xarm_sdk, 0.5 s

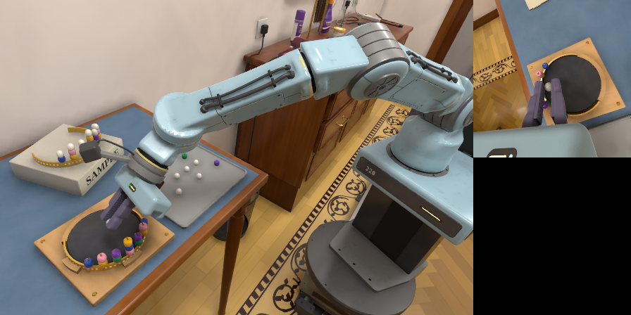R 862 -119 882, 71 11 -70, 14 -99 -1, 12. Camera 905 257 1289, -49 -62 -61, -83 55 10
arm.set_servo_cartesian([861.7, -118.8, 881.6, -179.3, -45.8, 7.6])
arm.set_gripper_position(141)

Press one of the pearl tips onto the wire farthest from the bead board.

arm.set_servo_cartesian([899.4, -106.7, 862.8, -179.3, -46.0, 7.6])
arm.set_gripper_position(76)
